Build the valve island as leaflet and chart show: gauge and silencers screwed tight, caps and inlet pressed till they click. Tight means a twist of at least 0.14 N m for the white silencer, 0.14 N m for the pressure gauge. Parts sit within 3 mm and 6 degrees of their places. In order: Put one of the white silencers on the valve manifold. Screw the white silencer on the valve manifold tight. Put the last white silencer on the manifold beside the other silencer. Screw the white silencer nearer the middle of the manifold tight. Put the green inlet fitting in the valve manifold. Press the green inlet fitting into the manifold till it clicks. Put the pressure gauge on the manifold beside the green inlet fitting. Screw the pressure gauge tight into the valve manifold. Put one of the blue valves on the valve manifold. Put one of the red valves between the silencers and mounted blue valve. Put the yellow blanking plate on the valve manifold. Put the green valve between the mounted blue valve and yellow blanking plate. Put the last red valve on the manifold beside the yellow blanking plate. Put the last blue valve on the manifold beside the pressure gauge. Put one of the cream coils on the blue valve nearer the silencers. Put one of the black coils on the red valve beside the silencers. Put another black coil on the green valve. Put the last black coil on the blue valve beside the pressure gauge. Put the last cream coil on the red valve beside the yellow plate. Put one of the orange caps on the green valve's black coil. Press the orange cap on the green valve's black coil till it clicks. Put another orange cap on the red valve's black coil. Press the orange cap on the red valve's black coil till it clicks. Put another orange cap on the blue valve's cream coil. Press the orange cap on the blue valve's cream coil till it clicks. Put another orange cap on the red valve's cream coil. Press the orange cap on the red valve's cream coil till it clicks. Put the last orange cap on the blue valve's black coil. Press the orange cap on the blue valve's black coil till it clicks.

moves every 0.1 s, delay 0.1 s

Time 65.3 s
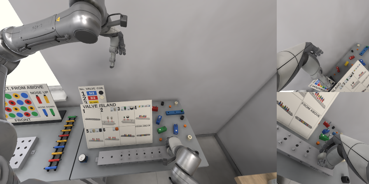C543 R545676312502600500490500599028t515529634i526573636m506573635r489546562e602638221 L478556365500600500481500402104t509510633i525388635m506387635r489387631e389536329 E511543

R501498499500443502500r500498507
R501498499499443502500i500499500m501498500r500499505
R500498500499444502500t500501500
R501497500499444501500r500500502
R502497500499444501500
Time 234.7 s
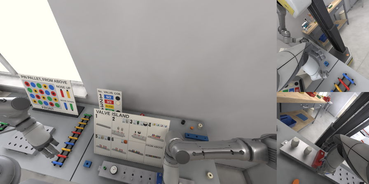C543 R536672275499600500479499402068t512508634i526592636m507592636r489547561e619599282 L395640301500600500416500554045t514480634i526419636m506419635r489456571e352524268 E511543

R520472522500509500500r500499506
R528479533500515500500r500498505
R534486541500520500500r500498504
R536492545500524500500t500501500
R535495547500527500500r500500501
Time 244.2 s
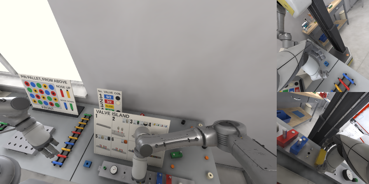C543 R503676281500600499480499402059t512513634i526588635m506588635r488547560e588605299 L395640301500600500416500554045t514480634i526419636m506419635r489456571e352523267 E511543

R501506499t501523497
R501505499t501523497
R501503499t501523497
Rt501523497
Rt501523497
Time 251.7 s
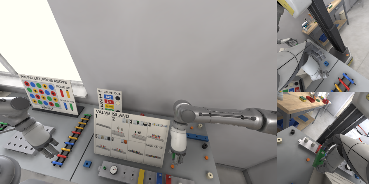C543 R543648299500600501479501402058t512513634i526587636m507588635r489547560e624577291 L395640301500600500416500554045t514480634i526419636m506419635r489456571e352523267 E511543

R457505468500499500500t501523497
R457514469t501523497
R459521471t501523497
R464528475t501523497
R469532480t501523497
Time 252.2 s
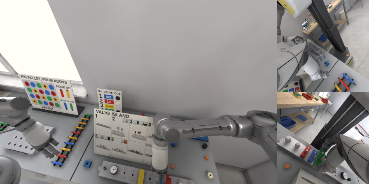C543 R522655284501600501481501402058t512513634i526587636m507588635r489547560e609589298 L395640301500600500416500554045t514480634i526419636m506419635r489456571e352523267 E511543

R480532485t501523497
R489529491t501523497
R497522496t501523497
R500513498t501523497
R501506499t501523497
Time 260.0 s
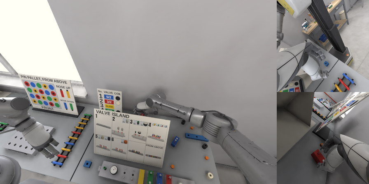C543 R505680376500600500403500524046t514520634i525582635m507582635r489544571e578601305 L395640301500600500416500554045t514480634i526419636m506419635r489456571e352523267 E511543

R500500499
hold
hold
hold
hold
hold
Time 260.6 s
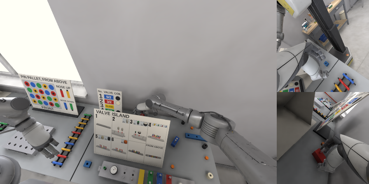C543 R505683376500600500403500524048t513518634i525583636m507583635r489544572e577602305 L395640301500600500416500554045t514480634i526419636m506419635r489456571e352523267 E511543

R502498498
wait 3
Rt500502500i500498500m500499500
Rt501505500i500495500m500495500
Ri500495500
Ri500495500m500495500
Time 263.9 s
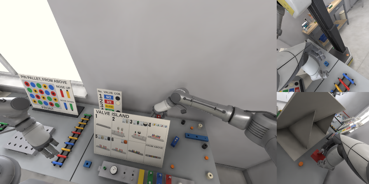C543 R535661356500600502401500489022t515528634i525569635m507564635r489545561e613589295 L395640301500600500416500554045t514480634i526419636m506419635r489456571e352523267 E511543

R543492461499483500500t501521494
R541495458499483499500t500521494
R539498456498483499500t500521494
R536500454498484500500t500521494e524489476
R533503452499484500500t500521494
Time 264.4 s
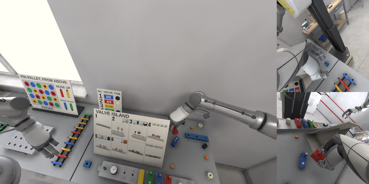C543 R556658336500600502408501460022t515528634i525569635m506564635r489547560e628583282 L394640301500600500416500554045t514480634i526419636m506419635r489456571e352523267 E511543

R531506451499484500500t500521494
R530509450499485500500t500521494
R530512451499487500500t500521494
R528517452499488500500t500521494
R525523457499489500500t500521494
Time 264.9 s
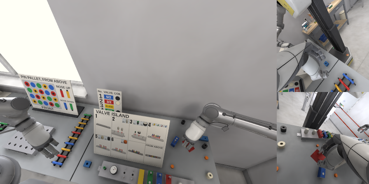C543 R571661312500600502421501438022t515528634i525569635m506564635r489547560e640580267 L394640301500600500416500554045t514480634i526419636m506419635r489456571e352524267 E511543

R521529464499491499500t500521494
R515531476499494499500t499521494e501509491
R508529486t499521494
R503522494500499500500t499521494
R501514497t499521494
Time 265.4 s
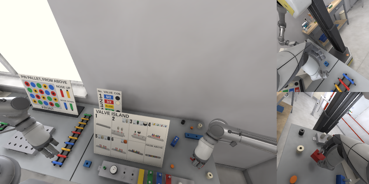C543 R580675297500600501430500428022t515528634i525569635m506564635r489547560e642583259 L394640301500600500416500554045t514480634i526419636m506419635r489456571e351524268 E511543

Rt499521494
R500501498t499521494
Rt499521494
R500499499t499521494
Rt499521494
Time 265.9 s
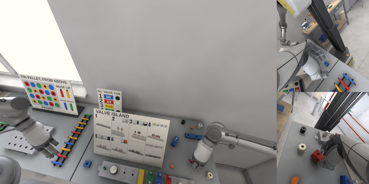C543 R580679296500600501431500428022t515528634i525569635m506564635r489547560e641585258 L394640301500600500416500554045t514480634i526419636m506419635r489456571e351523268 E511543

Rt499521494
Rt498521494
R500500500t498521494
Rt498521494
Rt498521494
Rt498521494
Rt498521494
R500500499t498521494
R500503499499500500500t498521494
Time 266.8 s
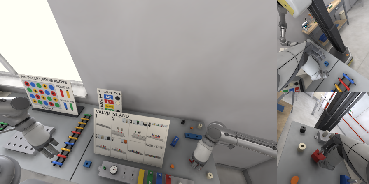C543 R580680297500600501431500428022t515528634i525569635m506564635r489547560e641585259 L394640301500600500416500554045t514480634i526419636m506419635r489456571e352523267 E511543

R500506499t498521494
R500506499t497521494
R500505499t497521494
R501503499t497521494
R501502498t497521494
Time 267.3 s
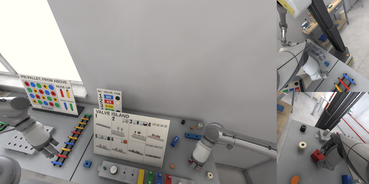C543 R580682297500600500431500428022t515528634i525569635m506564635r489547560e640587259 L394640301500600500416500554045t514480634i526419636m506419635r489456571e352523267 E511543

Rt497521494m500489495
Rt497521493
Rt497521493
Rt497521494
Rt498511498i500496499m500494498
R501500499t500500501i500501500m499500500
Rm500501500
Rt500500499i500501500
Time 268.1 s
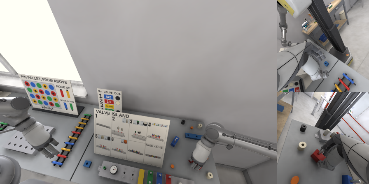C543 R580682297500600500431500428023t515527634i525568635m507564635r489547560e640588259 L394640301500600500416500554045t514480634i526419636m506419635r489456571e352524268 E511543

R501497499t500500499i500501500m500501500
R501492499t500499499i500501500m500501500
R500486499500507500500t499496500i500505500m500505500
R500482499500519500500t499493500i500508500m500512499r500498505
R501481499500529500500t499491500i500511500m500516499r500497507
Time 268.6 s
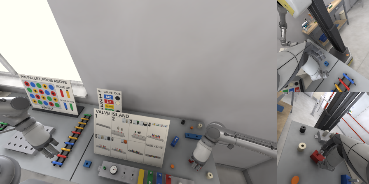C543 R580680297500600500428500430028t514525634i525571635m507567636r489547560e641586258 L394640301500600500416500554045t514480634i526419636m506419635r489456571e352523267 E511543

R501482498500535500500t498490500i500512500m500516500r500497507
R501483498500538501500t498490500i500512500m500513500r500499506
R501485499501540501500t498490500i500512500m500511500e514481467
R501487500501540501500t498491500i500510500m500510500r500500503
R501488499501539500500
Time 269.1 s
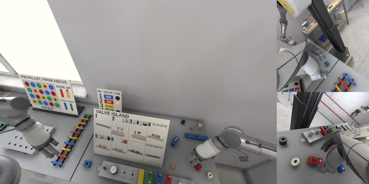C543 R580671297500600499401500483062t512510634i525589635m507589635r489544570e648578244 L394640301500600500416500554045t514480634i526419636m506419635r489456571e351524268 E511543

R501489499501538500500t500498500
R500490498501536501500t500501500
R500494498501535501500
R499499498501535501500
R500503499502531500500
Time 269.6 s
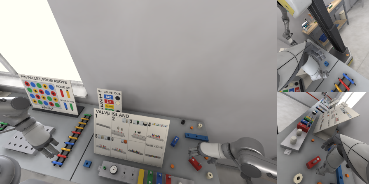C543 R581666297500600499412501547073t511506634i525595635m507595635r489544571e651576226 L394640301500600500416500554045t514480634i526419636m506419635r489456571e351524268 E511543

R501507499502522500500
R501508499502512500500
hold
hold
R500500500500500499500
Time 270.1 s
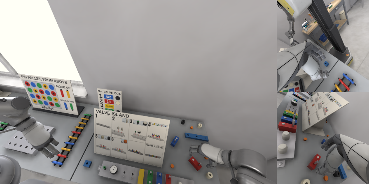C543 R581669297499600500432499573073t511506634i525595635m507595635r489544571e647588213 L394640302500600500416500554045t514480634i526419636m506419635r489456571e352524268 E511543

hold
hold
hold
hold
R500502499500504500500
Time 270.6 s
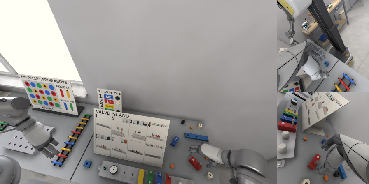C543 R581669297500600500432500574073t511506634i525595635m507595635r489544571e646588213 L394640302500600500416500554045t514480634i526419636m506419635r489456571e352524268 E511543

R500505499500509500500
R501507498500511501500
R501507498501510501500
R501513499501506500500
R500519499
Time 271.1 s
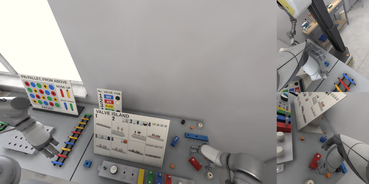C543 R581671297499600500442499582073t511506634i525595635m507595635r489544571e643595208 L394640302500600500416500554045t514480634i526419636m506419635r489456571e352524268 E511543

R500522500
R500521499
R500516499
R500510498
R500505499
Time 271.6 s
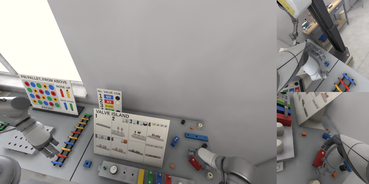C543 R581682297499600500444499583073t511506634i525595635m507595635r489544571e639602207 L394640302500600500416500554045t514480634i526419636m506419635r489456571e352524268 E511543

hold
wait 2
Rt501503500i500496500m500496500
Rt501505500i500494500m500495500
Rm500495500
Rt501504500i500495500m500495500
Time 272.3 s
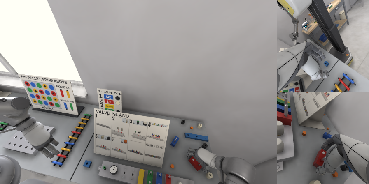C543 R581683297500600500444499583068t512509634i525592635m507592635r489544571e638603207 L394640302500600500416500554045t514480634i526419636m506419635r489456571e352524268 E511543

Rt501504500i500495500m500495500
Rt500499500i500499500m500495500
Rt500504500i500498500m500499500
Rt501513499i500495500m500496499r500500498
Rt502523497i499490499m500492498r500500497
R500499499t501523497i499490499m500490498r500500497
R500495499t501523497i499487499m499488498r500500497
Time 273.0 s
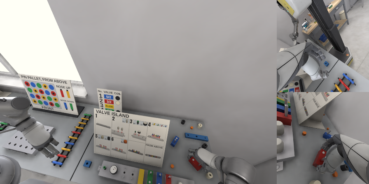C543 R581683297500600500444499583060t512512634i526588635m507588635r489544570e638603207 L394640302500600500416500554045t514480634i526419636m506419635r489456571e352524268 E511543

R499489499500499500500t501523497r500500497
R493483498500491500500t501523497r500500497
R485478498500482500500t501523497r500500497
R473475497500473500500t501523497r500501497e518472540
R463473496500467500500t501523497r500501497
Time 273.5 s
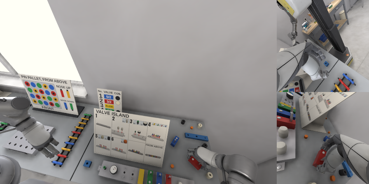C543 R578677297500600501434499575059t512513634i526587636m506587635r489544565e642597212 L394640302500600500416500554045t514480634i526419636m506419635r489456571e352524268 E511543

R457473495499463500500t501524497m500489498r500501497
R455474495499462501500t501524497r500501498
R456476495499461501500t501524497
R457477494499461501500t501523497r500502499
R458478494499461500500t501523497
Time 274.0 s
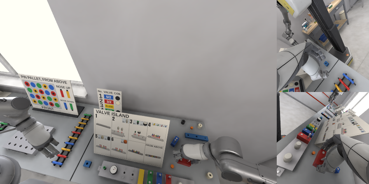C543 R559666295500600501404500529058t512513634i526587636m507587635r489545561e646587239 L394640301500600500416500554045t514480634i526419636m506419635r489456571e352524268 E511543

R458479494499461500500t501523497
R458481495499461500500t501523497
R457483494499461500500t501523497
R456484493499461500500t501523497
R454486493499461500500t501523497
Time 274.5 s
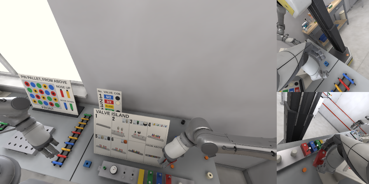C543 R536655293500600501410501456058t512513634i526587636m507587635r489547560e635585273 L394640301500600500416500554045t514480634i526419636m506419635r489456571e352524268 E511543

R451490492499461500500t501523497
R448495490499461500500t501523497
R449504488499464500500t501523497
R452514488500468500500t501523497
R457524487500477500500t501523497
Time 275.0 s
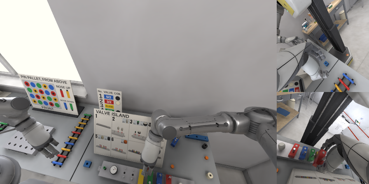C543 R511653289500600500457500410058t512513634i526587636m507587635r489547560e603587302 L395640301500600500416500554045t514480634i526419636m506419635r489456571e352523267 E511543

R461529487501486500500t501523497
R469529489501494501500t501523497
R478526492501498501500t501523497
R489519495t501523497
R496513497t501523497
